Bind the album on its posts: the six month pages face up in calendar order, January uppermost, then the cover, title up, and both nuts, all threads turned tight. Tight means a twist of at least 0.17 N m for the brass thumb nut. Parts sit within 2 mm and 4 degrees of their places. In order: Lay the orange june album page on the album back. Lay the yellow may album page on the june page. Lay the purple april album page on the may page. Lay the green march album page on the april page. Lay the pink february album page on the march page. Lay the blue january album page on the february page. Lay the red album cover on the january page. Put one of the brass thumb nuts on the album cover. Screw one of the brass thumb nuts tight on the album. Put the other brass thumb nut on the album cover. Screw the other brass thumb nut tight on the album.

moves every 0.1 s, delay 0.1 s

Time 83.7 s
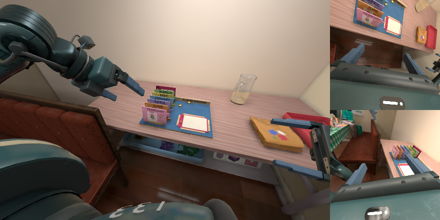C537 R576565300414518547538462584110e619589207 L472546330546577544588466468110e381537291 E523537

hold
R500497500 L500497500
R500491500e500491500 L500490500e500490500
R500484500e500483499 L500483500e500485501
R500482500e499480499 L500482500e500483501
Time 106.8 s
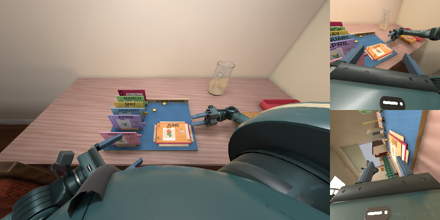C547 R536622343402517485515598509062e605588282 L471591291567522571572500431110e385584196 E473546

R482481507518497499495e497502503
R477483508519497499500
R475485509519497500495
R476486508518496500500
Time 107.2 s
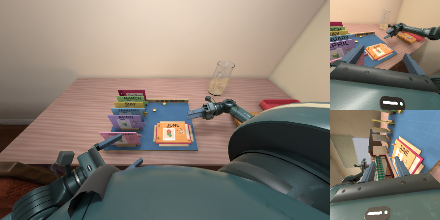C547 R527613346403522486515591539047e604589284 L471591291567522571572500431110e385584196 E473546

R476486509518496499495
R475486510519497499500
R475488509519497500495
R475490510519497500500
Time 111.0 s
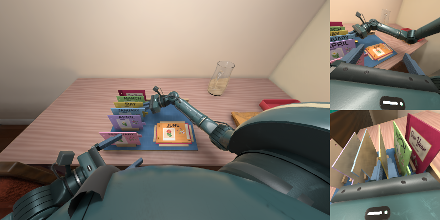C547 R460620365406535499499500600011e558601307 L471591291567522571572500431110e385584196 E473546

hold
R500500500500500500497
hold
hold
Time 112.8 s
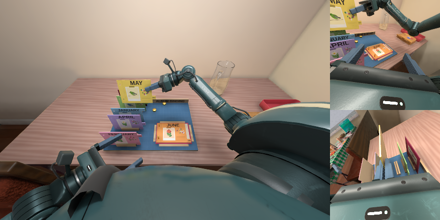C547 R476584363407535493502525597003e572590314 L471590291567522571572500431110e385584196 E473546

R528502483482501499500
R529505483481501499500
R529506483481501499500
R529507482481500498500
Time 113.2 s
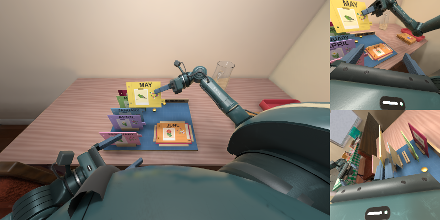C547 R490585355407534484505553585003e584590308 L471591291567522571572500431110e385584196 E473546

R529507482481501498500
R529507482481501498500
R529506482481501499500
R528507483481501499500
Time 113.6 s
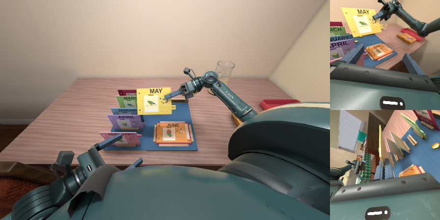C547 R501587349408531477508572569003e592588303 L471591291567522571572500431110e385584196 E473546

R526511485481501499500
R523515487481501498500
R519522490481501498500
R515528492481501499500
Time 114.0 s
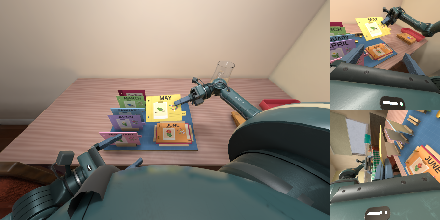C547 R512592343408526471511588546003e600586295 L471591291567522571572500431110e385584196 E473546

R513532493481501499500
R513533494481501498500e497509492
R512532495482501498500
R511531495482501498500
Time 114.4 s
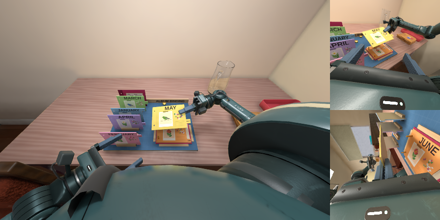C547 R518605340408519466513597520003e600589291 L471591291567522571572500431110e385584196 E473546

R509528496485501499500
R507524498490501499500
R504518498495500499500
R501512499
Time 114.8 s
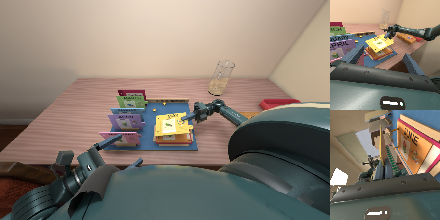C547 R521617338408514465515599501003e598592290 L471590291567522571572500431110e385584196 E473546

R500508500
R500504501500500500500
R500502501
hold
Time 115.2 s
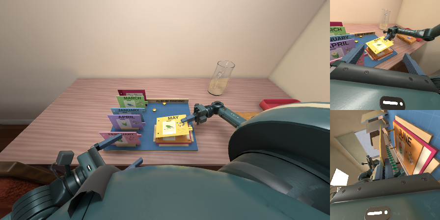C547 R522619338408514464515599500003e597593290 L471590291567522571572500431110e385584196 E473546

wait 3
R500502499
R500504498500501500500
R500508498
R500509498
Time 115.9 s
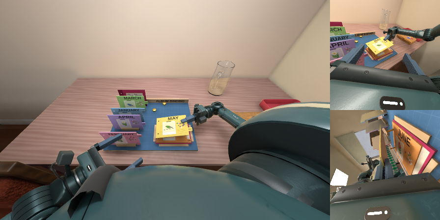C547 R522621338408514465515599500003e597593290 L471590291567522571572500431110e385584196 E473546

R500508499
R500505500
R500502500
hold
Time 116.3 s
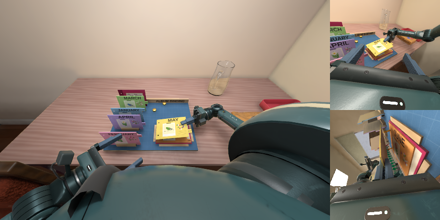C547 R522624337407514465515599500003e596594289 L471590291567522571572500431110e385584196 E473546

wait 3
R501501500
hold
R500502500
R500503500
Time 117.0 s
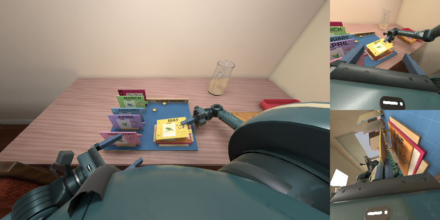C547 R522624337407514465515599500003e596594289 L471590291567522571572500431110e385584196 E473546

R500505500
R500505500
R500504500
R500503500
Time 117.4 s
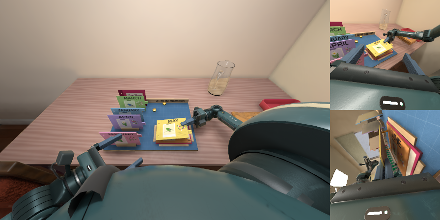C547 R522626337407514465515599500003e595594289 L471590291567522571572500431110e385584196 E473546

hold
hold
hold
R500499500
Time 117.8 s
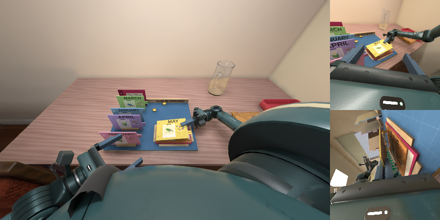C547 R522626337407514465515599500003e595595289 L471590291567522571572500431110e385584196 E473546

R500498500
R500498500
R500498501
R500499501
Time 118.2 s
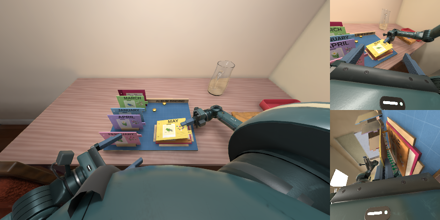C547 R522626337407514465515599500003e595594289 L471590291567522571572500431110e385584196 E473546

R500501501
R500502500
R500502500
hold
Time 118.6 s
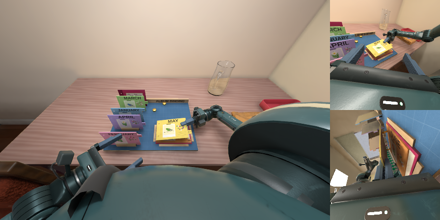C547 R522626338407514465515599500003e595595290 L471590291567522571572500431110e385584196 E473546

hold
hold
R500500500500500500540
R500500500500500500540
R500500500500500500540
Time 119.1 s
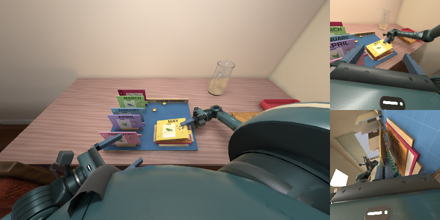C547 R522626338407514465515599500006e595595290 L471590291567522571572500431110e385584196 E473546

R500500500500500500540
R500500500499500500532
hold
hold
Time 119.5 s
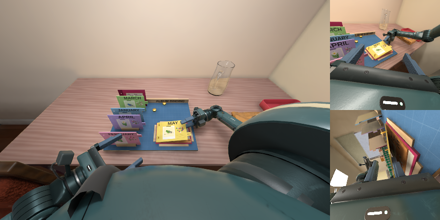C547 R522626338407514465515599500042e595595290 L471590291567522571572500431110e385584196 E473546

hold
hold
hold
R502500501
R506500502
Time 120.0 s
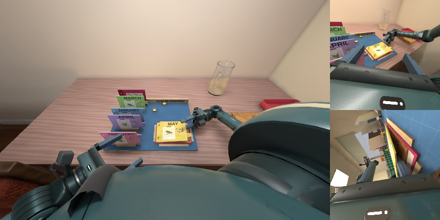C547 R522626338407514465515599499056e595595290 L471590291567522571572500431110e385584196 E473546

R512500504
R518500506
R521497508502500500500
R520491507505500500500
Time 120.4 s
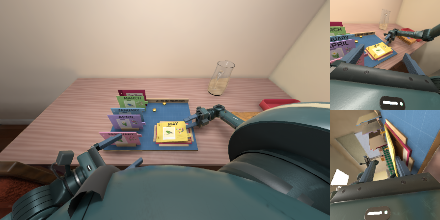C547 R528626340407514465515599499056e596594291 L471590291567522571572500431110e385584196 E473546

R513485505509500501492
R502480502513499501500
R492480501516498501492
R485482500517498501492
